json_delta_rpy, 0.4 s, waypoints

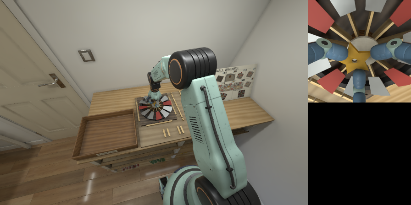R 547 83 933, -1 0 -100, 98 18 -1, 32, tips 0 -24 132, 21 11 132, -21 12 133. Base. Head -12 50. Camera 45 194 1561, 63 -13 -77, -21 -98 0

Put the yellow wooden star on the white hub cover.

{"arm": {"position": {"x": 18.1, "y": -3.5, "z": -9.5}, "rotation": {"roll": -0.1, "pitch": -0.5, "yaw": 1.5}, "grip": 0.12, "thumb": {"thumb_x": 0.0, "thumb_y": 1.0, "thumb_z": 0.0}, "index": {"index_x": -3.8, "index_y": -1.1, "index_z": -1.8}, "middle": {"middle_x": 3.1, "middle_y": -1.1, "middle_z": -1.9}}, "base": {"forward": -0.1, "left": -0.1, "turn_left": 0.0}}
